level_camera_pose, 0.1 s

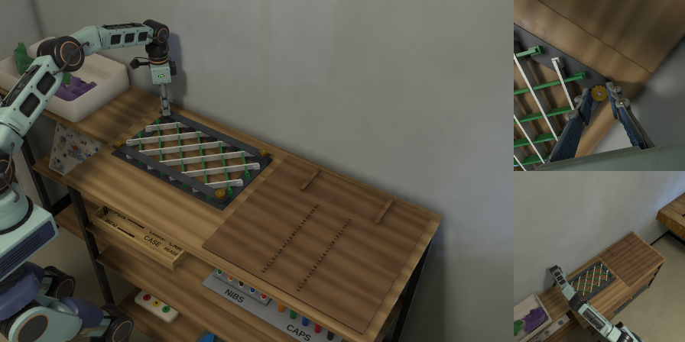R -315 1093 1527, 0 100 0, -21 0 98, 28. Base. Camera 1147, 0 67 74, 100 0 0
R421773632500600500479500598028 B500500500

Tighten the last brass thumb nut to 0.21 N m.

R421773632500600500502500600000
